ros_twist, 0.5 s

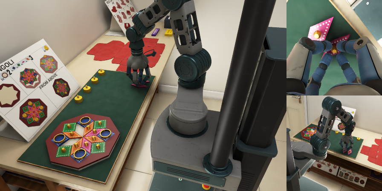R 355 -283 40, 0 0 -100, -3 100 0, 20, tips 0 -19 158, 20 0 157, 0 19 158, -19 0 157. Base. Camera 7 636 665, 27 -76 -59, -95 -31 -4

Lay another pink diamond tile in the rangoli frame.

twist: {linear: {x: -0.002, y: 0.001, z: -0.011}, angular: {x: 0.00, y: 0.00, z: 0.00}}
gripper: {position: 0.004}
thumb: {thumb_x: 0.000, thumb_y: 0.012, thumb_z: 0.000}
index: {index_x: -0.008, index_y: 0.000, index_z: 0.002}
middle: {middle_x: 0.000, middle_y: -0.009, middle_z: 0.000}
ring: {ring_x: 0.008, ring_y: 0.000, ring_z: 0.002}
cmd_vel: {linear: {x: 0.000, y: 0.000}, angular: {z: 0.000}}
